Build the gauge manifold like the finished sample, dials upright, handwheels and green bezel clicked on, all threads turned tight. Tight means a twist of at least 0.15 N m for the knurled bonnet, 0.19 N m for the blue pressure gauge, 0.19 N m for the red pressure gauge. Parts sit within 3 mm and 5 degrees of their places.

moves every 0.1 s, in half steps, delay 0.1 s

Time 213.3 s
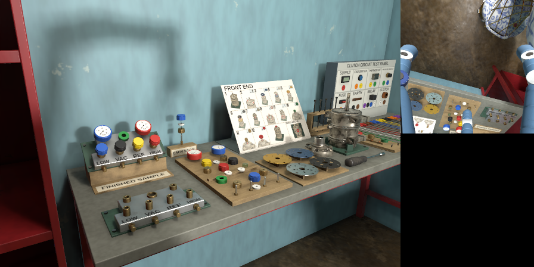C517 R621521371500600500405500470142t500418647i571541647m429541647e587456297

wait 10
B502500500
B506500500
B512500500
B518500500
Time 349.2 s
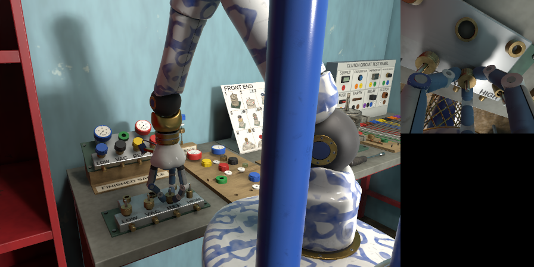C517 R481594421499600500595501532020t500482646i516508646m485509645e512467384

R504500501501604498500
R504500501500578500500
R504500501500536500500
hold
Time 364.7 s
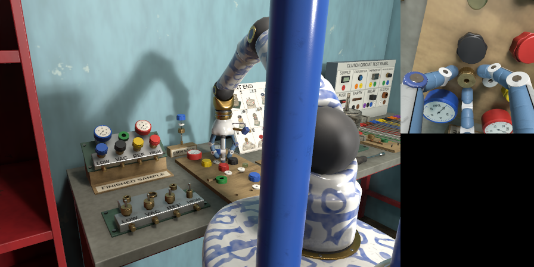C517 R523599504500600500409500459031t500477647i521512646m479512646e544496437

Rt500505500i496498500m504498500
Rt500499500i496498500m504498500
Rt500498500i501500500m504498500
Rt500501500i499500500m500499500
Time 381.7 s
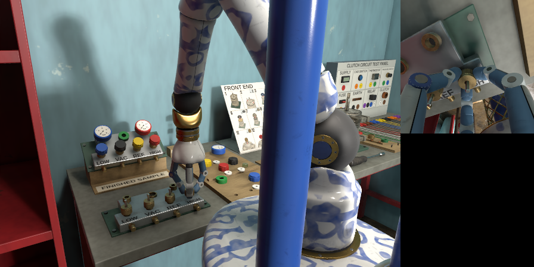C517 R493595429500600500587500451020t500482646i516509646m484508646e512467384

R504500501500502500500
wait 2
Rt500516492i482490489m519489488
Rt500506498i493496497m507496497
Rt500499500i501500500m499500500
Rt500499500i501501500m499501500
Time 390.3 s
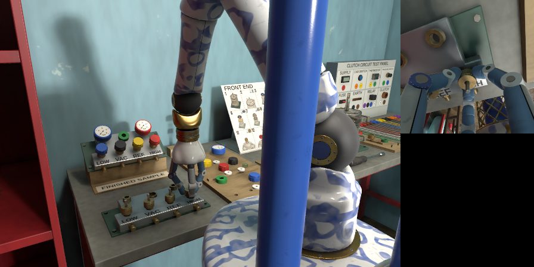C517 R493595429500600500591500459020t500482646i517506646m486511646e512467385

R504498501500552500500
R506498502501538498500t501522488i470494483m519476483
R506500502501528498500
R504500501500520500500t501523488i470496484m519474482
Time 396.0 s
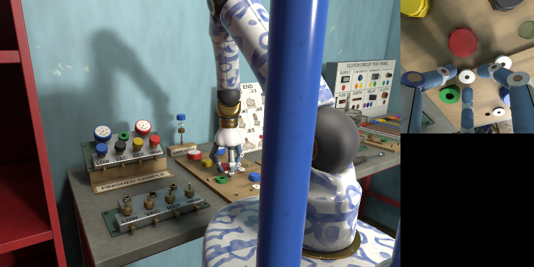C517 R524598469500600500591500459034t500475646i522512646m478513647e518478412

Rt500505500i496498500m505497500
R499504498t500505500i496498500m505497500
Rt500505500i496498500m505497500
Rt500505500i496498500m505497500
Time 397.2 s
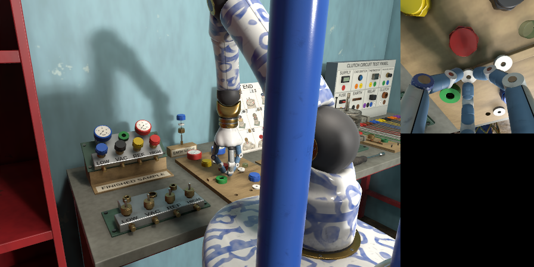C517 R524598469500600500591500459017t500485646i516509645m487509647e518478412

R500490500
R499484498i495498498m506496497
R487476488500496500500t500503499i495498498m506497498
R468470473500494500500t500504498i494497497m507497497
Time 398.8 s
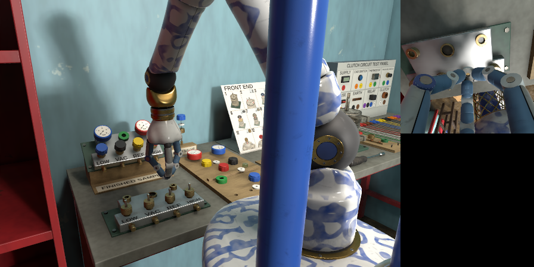C517 R476581426500600500598500480010t500488645i514508645m490505645e513465378

R423496432499490502500
R430498438499490502500
R443500449499492502500
R457504461498494499500
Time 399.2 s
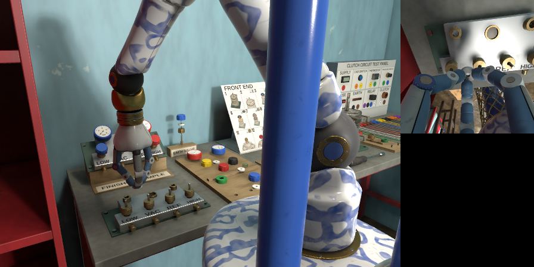C517 R460580412500600501599500487010t500488645i514508645m490505645e508466371

R477504479498496499500
hold
R502498501499500502500
R502498501
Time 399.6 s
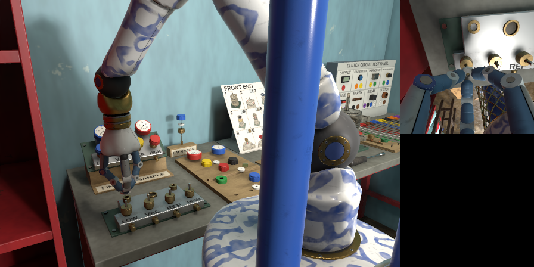C517 R456580408500600500599500490010t500488645i514508645m490505645e506468369

R500500500
R499508496
R498516491
R500518492
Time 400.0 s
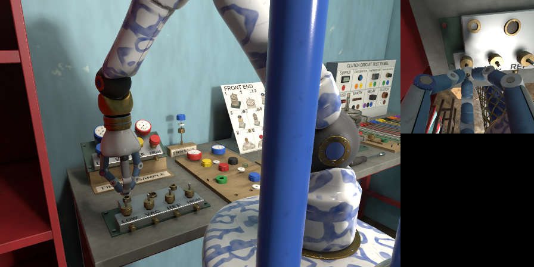C517 R456581407500600500599500490010t500488645i514508645m490505645e506468369

R501516496
R500512500
R500510500
R500506500
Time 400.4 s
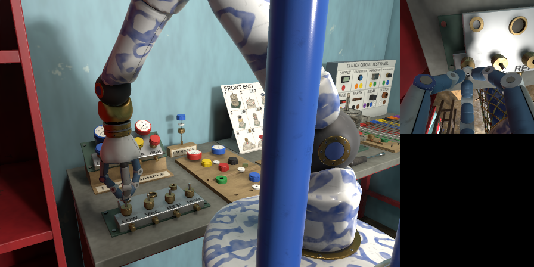C517 R456585406500600500599500490010t500488645i514508645m490505645e504469369

R500504500
hold
hold
R502500501
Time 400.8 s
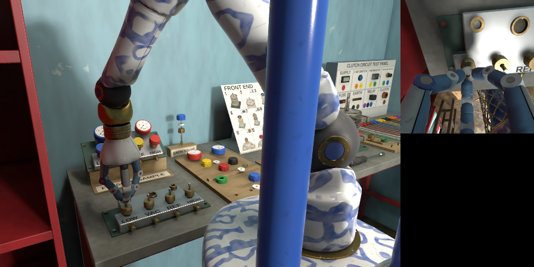C517 R456586406500600500599500490010t500488645i514508645m490505645e503469369

hold
hold
hold
R500508500
R500516500
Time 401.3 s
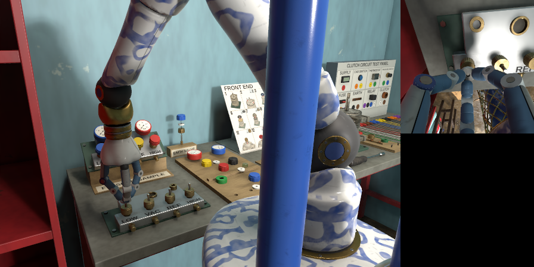C517 R456586406500600500599500490010t500488645i514508645m490505645e503469370

R500516500
R500512500
R500508500
R500504500
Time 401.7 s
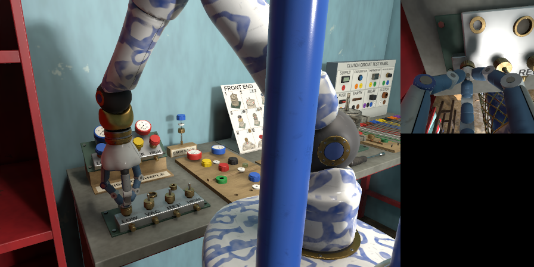C517 R456589406500600500599500489010t500488645i514508645m490505645e501470370

hold
hold
hold
Rt500501498i495498497m504498497
Rt500493501i502502500m495503500
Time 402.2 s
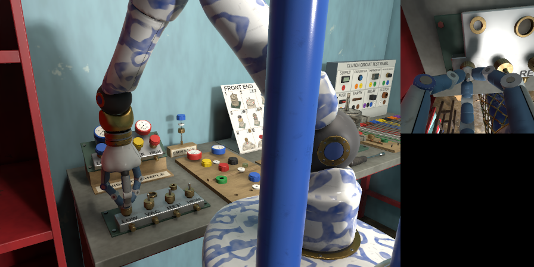C517 R456589406500600500599500489010t500488645i514508645m490505645e501471370

Rt500487501i507505501m489507501
Rt500488502i509505502m487508502
Rm491505502
Ri503502501
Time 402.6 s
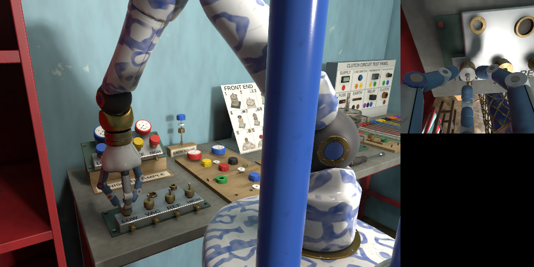C517 R456589406500600500599500490031t500476646i520512646m480511646e501471370

Rm499501500
R500498500
R500486500
R503476503
R523476521
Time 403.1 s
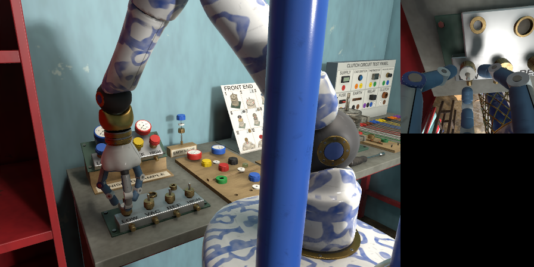C517 R456588406500600500599500490035t500475647i522513647m478513647e502470370

R547484540
R571490552
R588496557
R596498557
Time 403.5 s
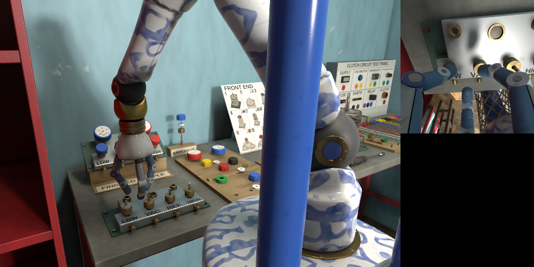C517 R465585414500600500599500490035t500475647i522513647m478513647e508467373

R597500555
R598502551
R600502550
R601502548
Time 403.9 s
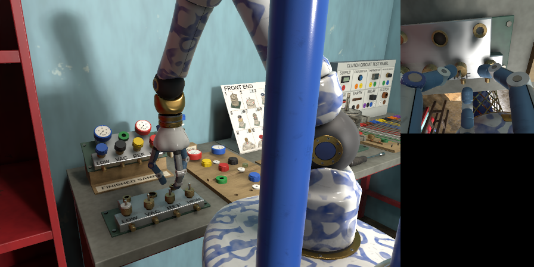C517 R486585426499600500599501490035t500475647i522513647m478513647e516463379

R602504546
R602506544
R603508542
R603510540499500498500
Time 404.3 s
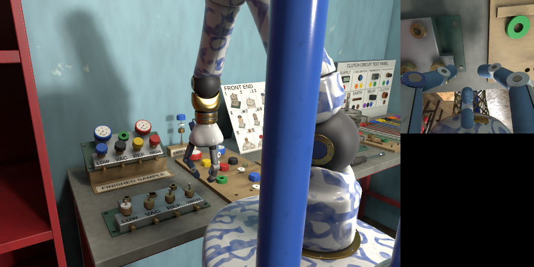C517 R508586436499600500599501490035t500475647i522513647m478513647e524462386

R602512536
R601512531
R593512525
R576512518
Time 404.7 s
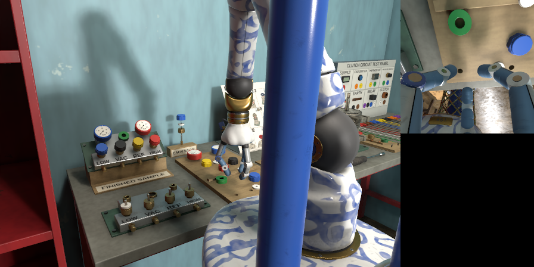C517 R530588444500600499599500490035t500475647i522513647m478513647e529463394

R555510513
R529504506
hold
hold
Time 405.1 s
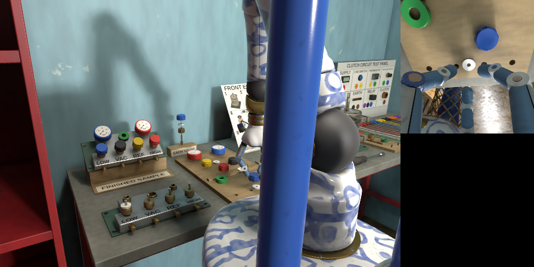C517 R543590447500600500599500490035t500475647i522513647m478513647e533464399

R500500500
R500504500500502500500
R499526502500512500500
R501546502500520500500
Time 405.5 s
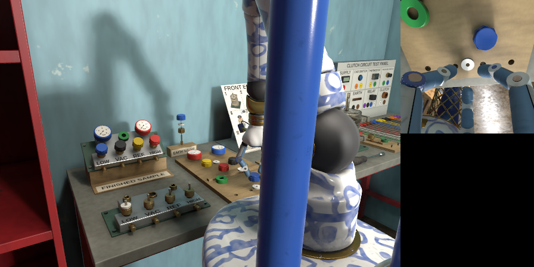C517 R543590447500600500599500489035t500475647i522513647m478513647e533464399

R501542502500516500500
R500528500
R500514500
R500508500
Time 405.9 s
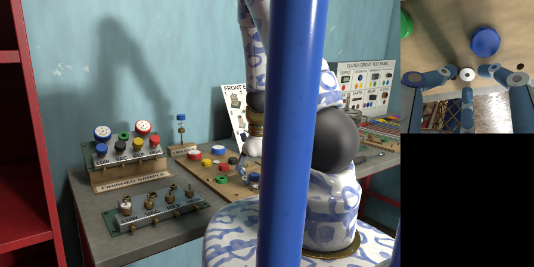C517 R543599448500600500598500479035t500475647i522513647m478513647e531468406

R500504500
hold
hold
Rt500505500i496497500m504497500
hold
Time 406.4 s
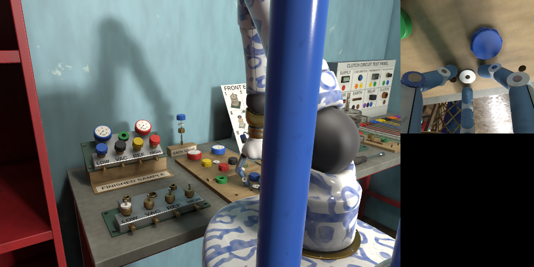C517 R543600448500600500598500479035t500475647i522513647m478513647e531468406

Rt500505500i496497500m504497500
Rt500505500i495497500m505498500
Rt500505500m505498500
Rt500505500i495497500m505498500
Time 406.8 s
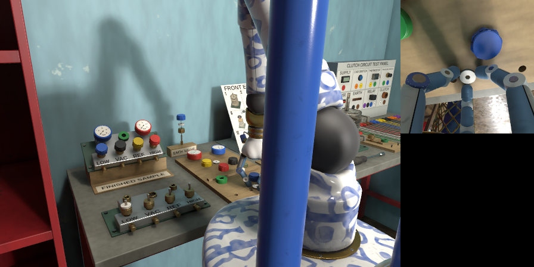C517 R543599448500600500598500479025t500480647i518510647m482510647e531468406

Rt500505500i495497500m505497500
Rt500501499i498499499m502499499
Rt500504498i494497497m506497497
Rt500505497i493496496m507496496
R501502498
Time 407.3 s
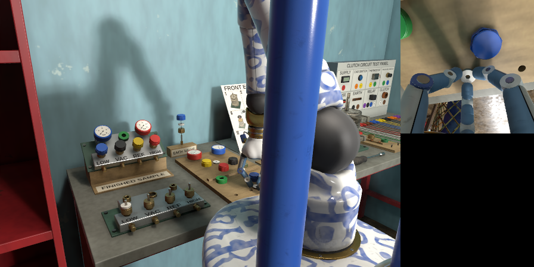C517 R543599448500600500598500479018t500483647i515508647m486508647e531469406

R501498498
R500494500
R500488500
R493480496t500503499i494497497m505497497
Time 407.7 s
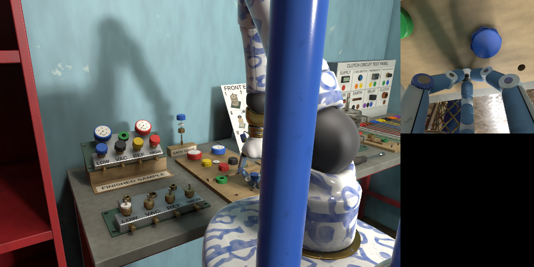C517 R543599448500600500598500479011t500487645i512506645m489506645e531468406

R478472490t500504499m506497497
R457468482t500505498i493496496m507496496
R435468472t500506497i492496495m509496495
R421470464
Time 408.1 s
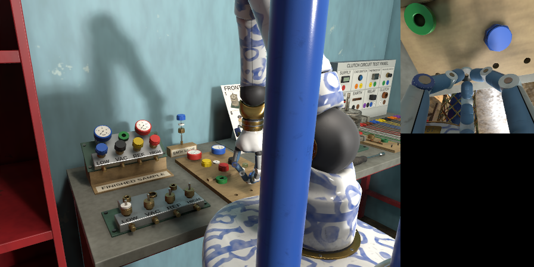C517 R536593445500600500598500479010t500487645i512506645m489506645e529465399

R413472462
R413474462500500500500
R411476462i491495496
R411476460
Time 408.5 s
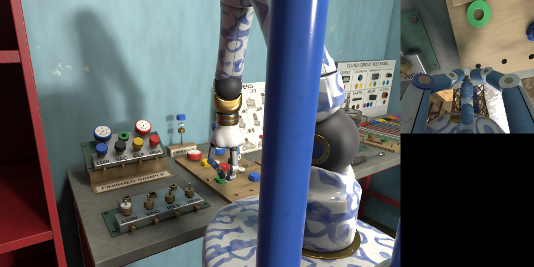C517 R518587436501600500598499479010t500487645i512506645m489506645e526461387

R411478462
R411480462
R411482462
R411486460501500502500
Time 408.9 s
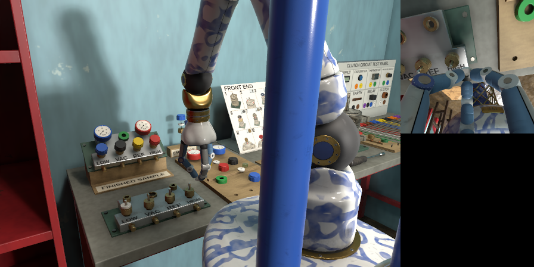C517 R498582428501600500598499479010t500487645i512506646m489506645e523460379

R410488459
R411490462
R417496463
R428500468
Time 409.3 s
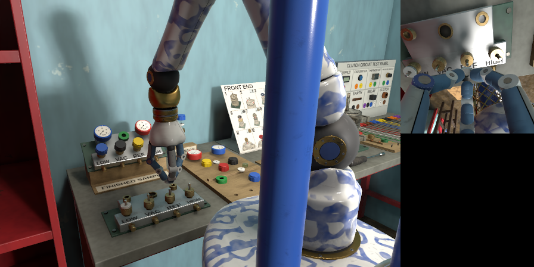C517 R479580419500600500598500479010t500487645i512506646m489506645e518461374

R445502475
R463502484
hold
R498500499
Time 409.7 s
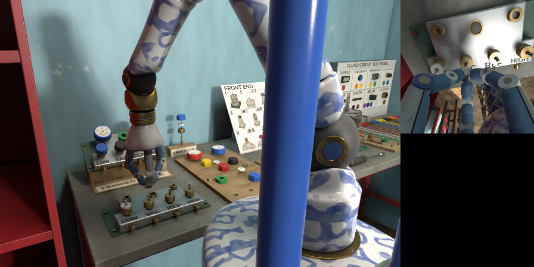C517 R468580414500600500598500479010t500487645i512506646m489506645e512464372

hold
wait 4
R502500501
hold
hold
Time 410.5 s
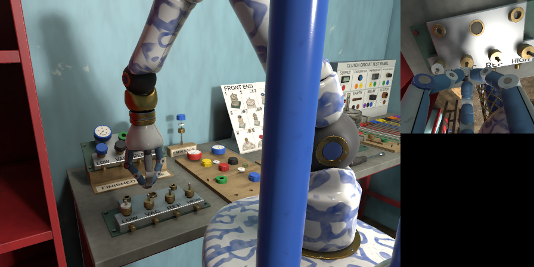C517 R469580414500600500598500479010t500487645i512506646m489506645e512464372

hold
R500508500
R502516501
R502518501
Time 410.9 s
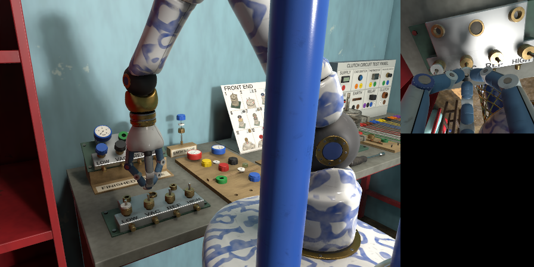C517 R469581414500600500598500479010t500487645i512506646m489506645e512464372

R500516500
R501512498
R501510498
R500508500
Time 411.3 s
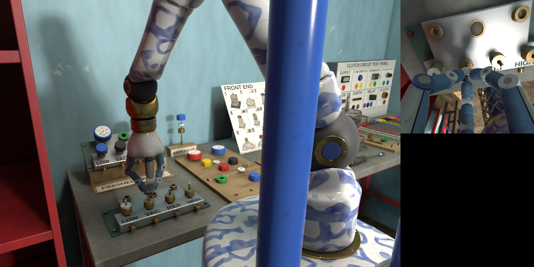C517 R469585414500600500598500479010t500487645i512506646m489506645e510465373

R500506500
hold
hold
hold
R500508500
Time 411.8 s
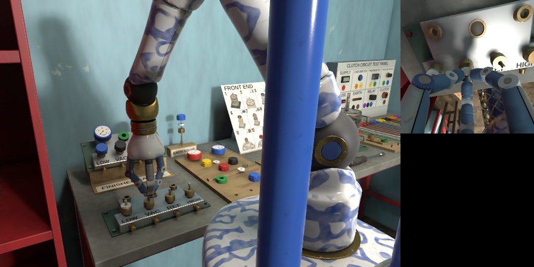C517 R469586414500600500598500479010t500487645i512506646m489506645e509466373

R500516500
R501516502
R502512501
R502508501
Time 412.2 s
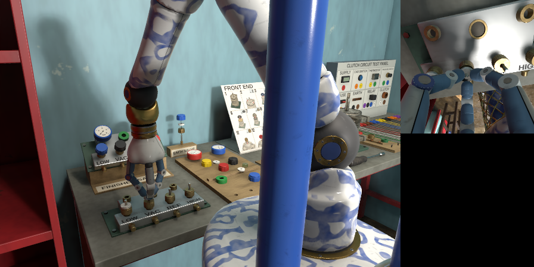C517 R469588414500600500598500479010t500487645i512506646m489506645e507467374

R500504500
hold
R500500500
hold
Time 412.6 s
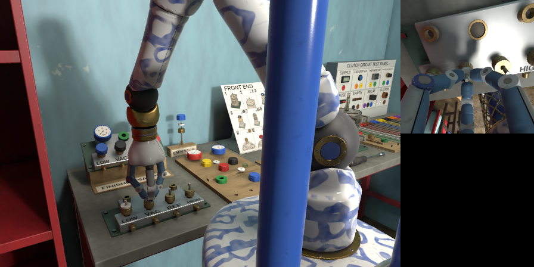C517 R469589414500600500598500479010t500487645i512506646m489506645e507467374

hold
Rt500504498i493496496m507496496
Rt500498500i500500499m500500499
Rt500490501i508505501m492505501
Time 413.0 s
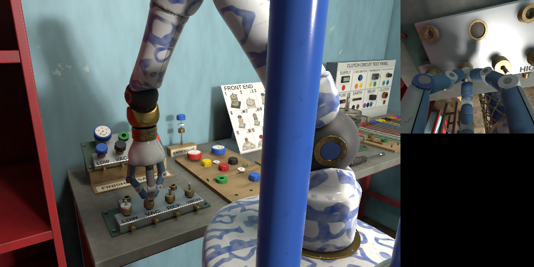C517 R469589414500600500598500479010t500487645i512506645m489506645e507467374

Rt500488501i510507501m489507501
Ri510506502m490506502
hold
Ri502501500
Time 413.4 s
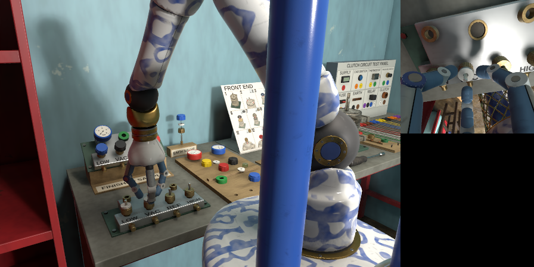C517 R469589414500600500598500479033t500475646i521512647m479512646e507467374

hold
R500494500
R500480500
R510472509
R530472527500502500500
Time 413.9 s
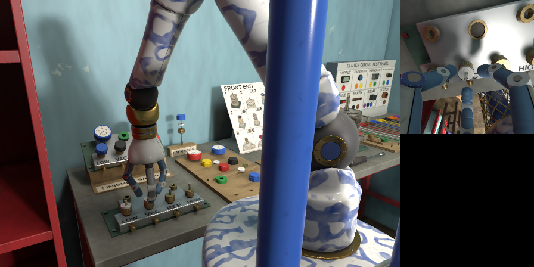C517 R469588414500600500598500479035t500474646i522513646m478512647e508467374

R550476547500504500500
R567484559498506499500
R577492568499508498500
R580498571501508498500
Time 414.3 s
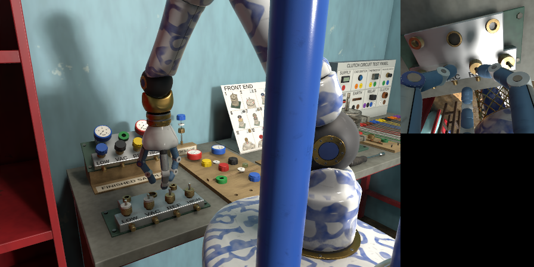C517 R479583423499600500597501477035t500474646i522513646m478512647e514464377

R578500571500506500500
R578502573500506500500
R576506570501506498500
R579508569501506498500
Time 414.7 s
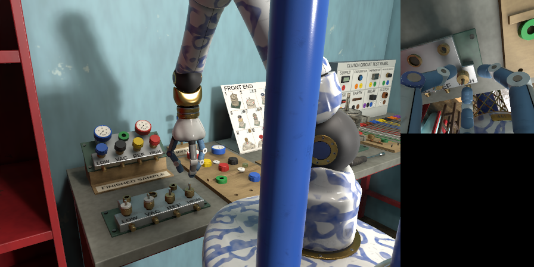C517 R496583439499600499596501471035t500474646i522513646m478512647e518464385

R578508571502508499500
R578510571502508499500
R576512570500506500500
R577514568500506500500
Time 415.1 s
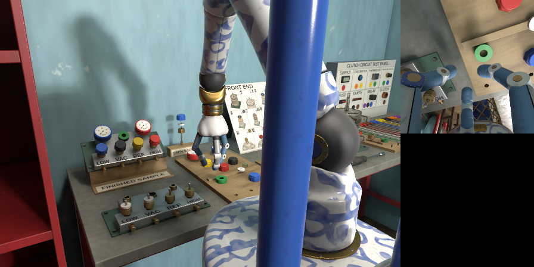C517 R513585455500600500594500466035t500474646i522513646m478512647e519467396

R577516568500506500500
R570516564502506501500
R562516556502506499500
R547514542502506499500
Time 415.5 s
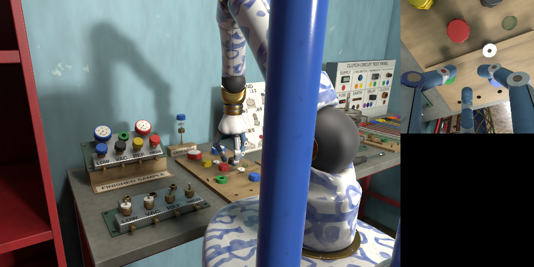C517 R529588469499600499593500462035t500474646i522513646m478512647e523473409

R532510527
hold
hold
R498498499
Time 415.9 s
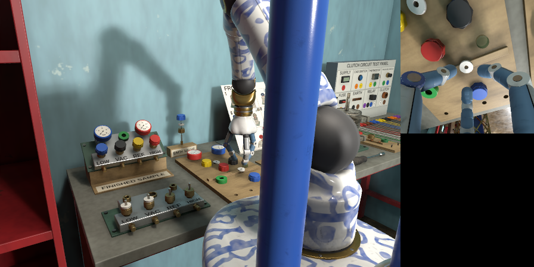C517 R536590476500600500592500460035t500474646i522513646m478512647e525476414

hold
R500510500
R500530500
R499538502
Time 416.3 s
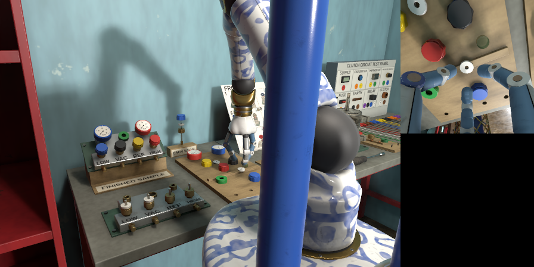C517 R536591476500600500592500460035t500474646i522513646m478512647e524477415

R499528502
R500516500
R500508500
R500506500
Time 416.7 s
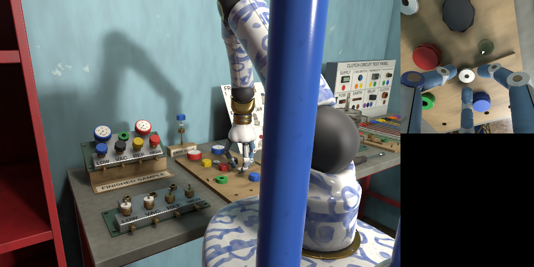C517 R536597476500600500592500460035t500474646i522513646m478512647e524480418

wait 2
Rt500502500i499499501m502499500
Rt500504500i497498500m504498500
Rt500504500m504498500
Rt500504500i496498500m504498500
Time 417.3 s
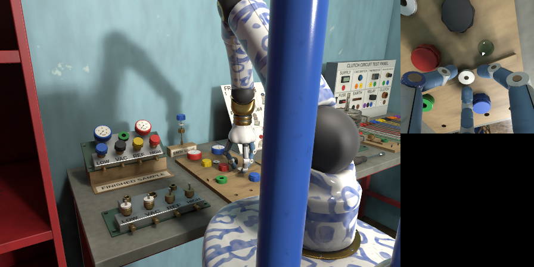C517 R536597476500600501591500460032t500476646i521512646m479512647e524480418

Rt500504500i496498500m504498500
Rt500504500m504498500
Rt500504500i496498500m504497500
Rt500504500m505497500
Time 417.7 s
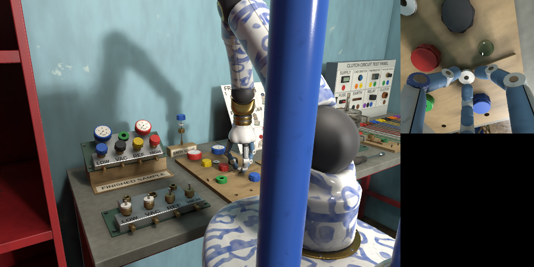C517 R536598476500600501592500460023t500481646i518510646m484509647e524480418

Rt500499500i496498500m500500499
Ri496498500m499500499
Rt500504499i497499499m505496498
Rt500508497i495497497m510494496
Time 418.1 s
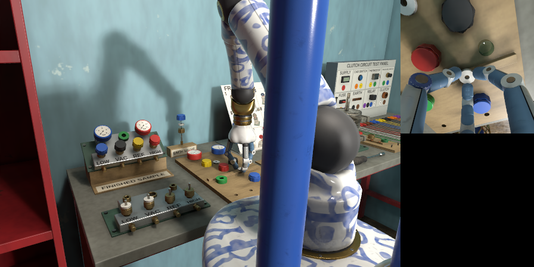C517 R536597476500600501592500460020t500481647i515509647m484509647e524480418

Ri494497496
R501500498
R500498500t500505498i495498498
R500492500
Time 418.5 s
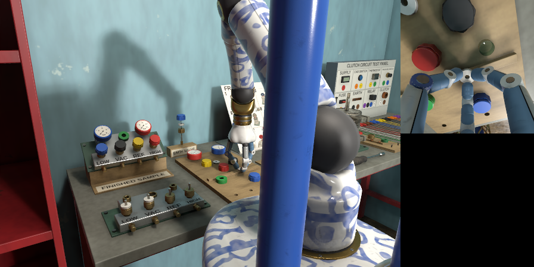C517 R536597476500600501592500460014t500485646i513507645m487508646e524480418

R499484498t500503499i496498498
R487474486i495497498m506496497
R472468474t500505498i494496497m507496496
R452468454
